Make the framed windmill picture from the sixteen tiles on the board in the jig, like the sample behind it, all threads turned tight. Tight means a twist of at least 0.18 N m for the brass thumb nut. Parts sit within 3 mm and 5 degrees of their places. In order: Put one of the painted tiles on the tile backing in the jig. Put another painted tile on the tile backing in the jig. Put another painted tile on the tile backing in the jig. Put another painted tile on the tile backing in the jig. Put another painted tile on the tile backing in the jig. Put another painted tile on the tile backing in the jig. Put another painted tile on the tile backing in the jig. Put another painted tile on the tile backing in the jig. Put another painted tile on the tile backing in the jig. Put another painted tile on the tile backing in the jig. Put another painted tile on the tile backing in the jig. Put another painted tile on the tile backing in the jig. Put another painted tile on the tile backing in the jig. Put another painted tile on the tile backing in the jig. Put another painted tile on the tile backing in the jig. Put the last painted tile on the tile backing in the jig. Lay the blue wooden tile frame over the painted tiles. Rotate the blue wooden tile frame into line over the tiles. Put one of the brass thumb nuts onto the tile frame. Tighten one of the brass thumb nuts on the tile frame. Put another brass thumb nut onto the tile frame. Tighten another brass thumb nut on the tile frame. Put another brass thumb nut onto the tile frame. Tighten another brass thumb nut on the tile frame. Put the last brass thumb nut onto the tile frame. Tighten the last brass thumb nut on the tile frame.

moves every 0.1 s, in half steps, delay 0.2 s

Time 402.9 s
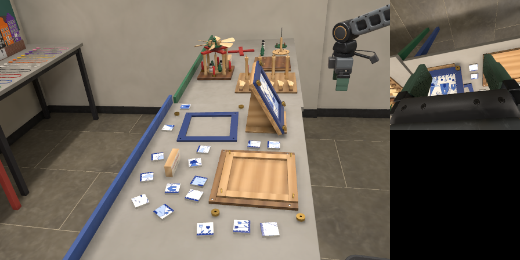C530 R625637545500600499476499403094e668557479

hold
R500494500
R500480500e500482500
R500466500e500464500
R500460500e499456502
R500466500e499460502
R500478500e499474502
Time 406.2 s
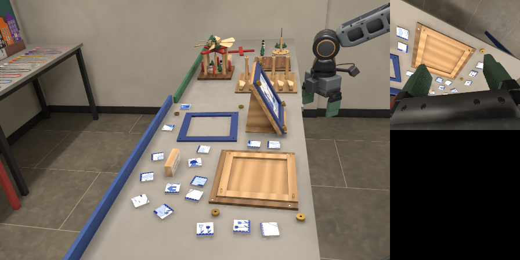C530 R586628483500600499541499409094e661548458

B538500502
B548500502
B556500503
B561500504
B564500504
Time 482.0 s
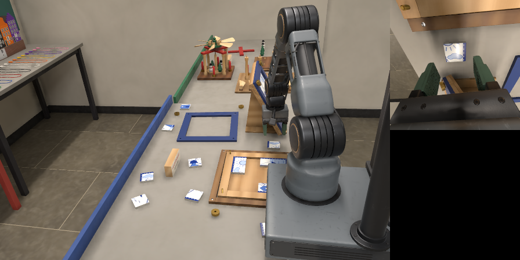C530 R565682541500600500401500515062e567565490

R500500500
R499502502
R497516501
R494534500
R494550500500502500500
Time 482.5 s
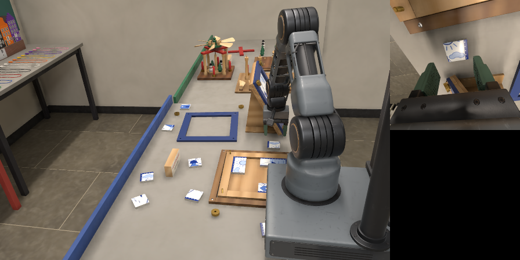C530 R566683542500600500402500521062e567565491

R496556501
R498548499
R498532499
R500514500
hold
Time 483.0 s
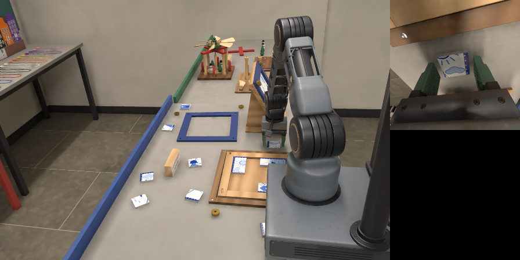C530 R565696542500600500402500522062e567573498

hold
hold
R498500499500500500493
hold
hold
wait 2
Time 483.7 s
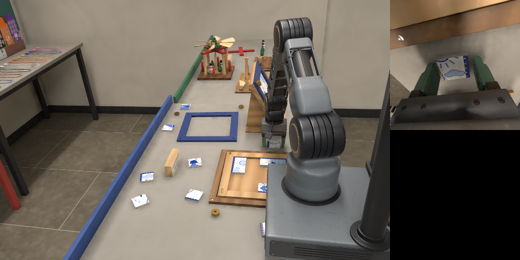C530 R564697542500600500402500522062e566574499

R500500500500500500493
hold
R500500500500500500493
hold
R500500500500500500493
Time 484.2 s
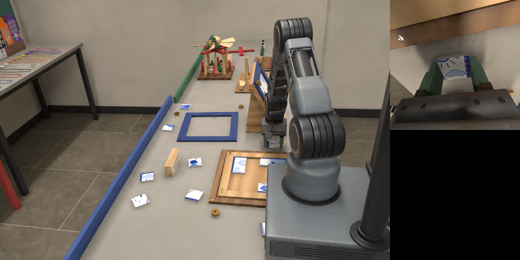C530 R564697542500600500402500522049e566574499

R500484500500502500500
R502460501500506500500
R494434492500522500500
R480418477500548500500
R461424458500568500500
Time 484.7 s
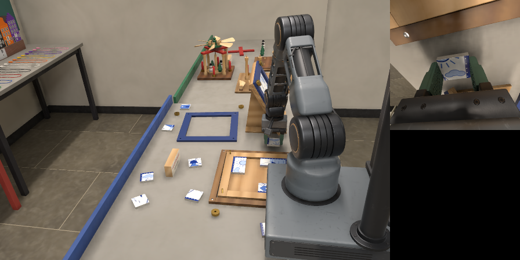C530 R565691542500600500403500526049e567571497

R446448435500582500500
R435476423500588500500
R430496420499592502500
R434512425499594502500
R445520437499592502500
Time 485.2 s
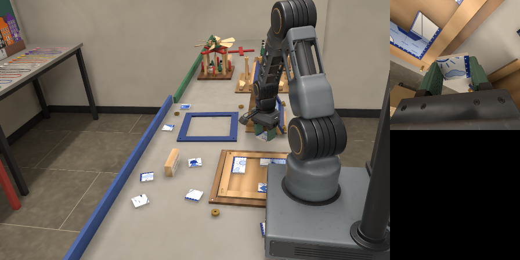C530 R552677527501600501442500582049e562558481

R459524453499582502500
R473524468499572502500
R485518482499552502500
R496508494500524500500
hold
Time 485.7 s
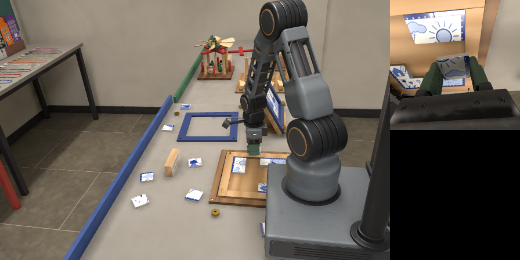C530 R540682513500600500514500599049e554557477

R500500500
R500500500500500500500
R500504500499500497500
R501514498498500493500
R499524497497500489500
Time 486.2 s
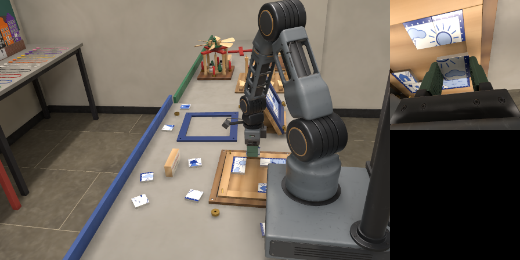C530 R540683513500600500520500598049e553557478

R499530497498500487500
R501528498499500491500
R500522500499500496500
R500518500
R500514500
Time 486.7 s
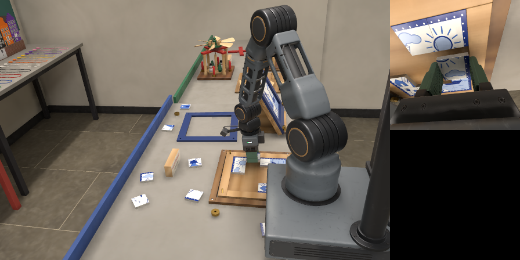C530 R540690512509600498520500598049e549562482

R497510501
R494504504
R494502506501500503500
R497502503501500509500
R499504502502500513500
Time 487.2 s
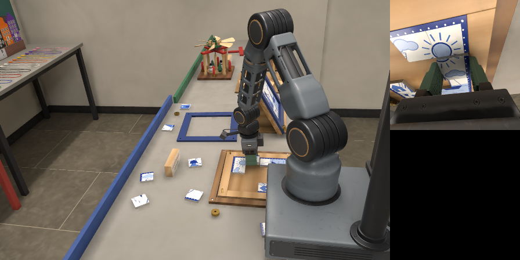C530 R539693513510600498520500598049e547564485

R502504501502500513500
R504504499503500509500
hold
hold
hold
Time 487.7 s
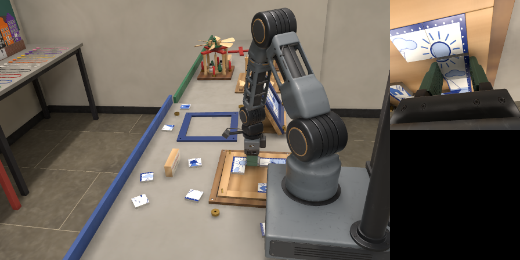C530 R540694513500600500520500598049e550564486

R500500500500500500513
hold
hold
hold
hold
hold
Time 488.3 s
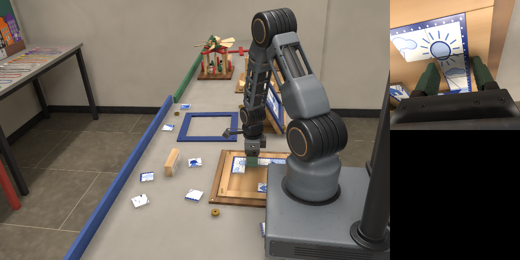C530 R540694513500600500520500598062e550564486

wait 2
R498472499500496500500
R491442497500490500500
R461426483500474500500
R427430467498458499500
R398452458498446499500
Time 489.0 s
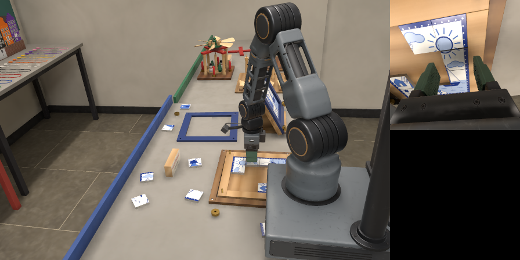C530 R538686512500600500514500599062e551560481

R384478451500440500500
R378494449500436500500
R377500446500430500500
R377502446499426502500
R377502446497424501500
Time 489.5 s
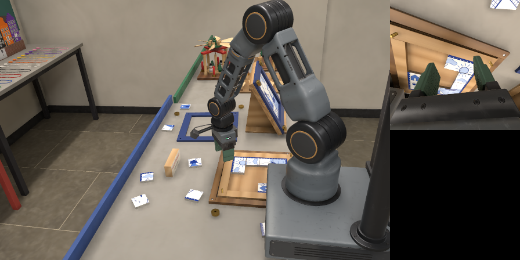C530 R510677500501600501462500592062e542555468

R377502446498424499500
R377502446500422500500
R376502448499422502500
R374502448499424502500
R376504448500428500500
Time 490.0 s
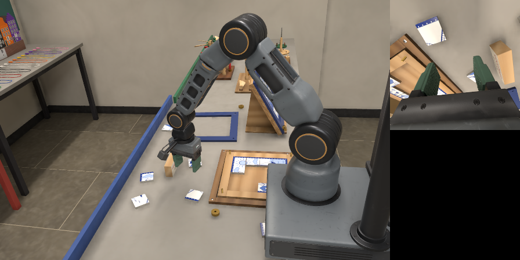C530 R477677486501600501411500545062e527561461

R379508447500430500500
R389516453497434501500
R406522460497438501500
R432526471499444502500
R456526481500454500500
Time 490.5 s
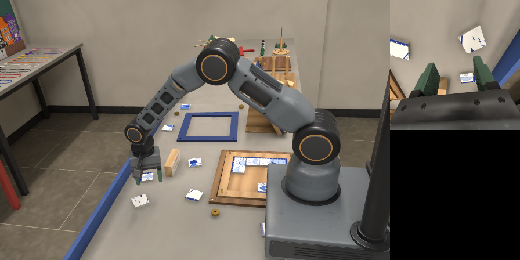C530 R446678473500600500402500482062e510574455

R479518493500472500500
hold
R500500500
hold
R500504500
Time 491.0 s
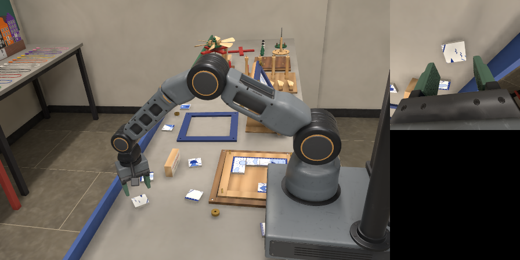C530 R438683469501600500411500455062e504583453

R499516502
R501532504
R501550504
R501558503
R502548501
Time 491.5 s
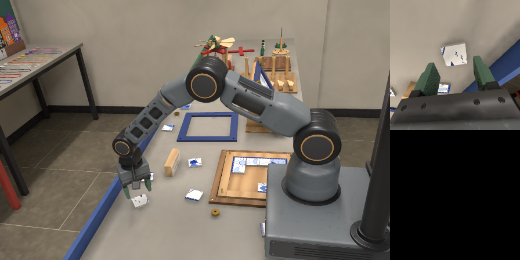C530 R438687470500600500410500456062e503584454

R500532500
R500514500
hold
R500500500
hold
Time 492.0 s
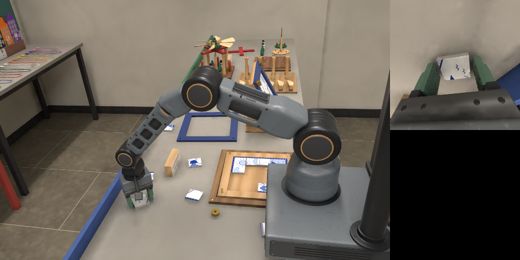C530 R438697470500600500410500456062e499591455

R500500500500500500493
hold
hold
R500500500500500500493
R500500500500500500493
R500500500500500500493
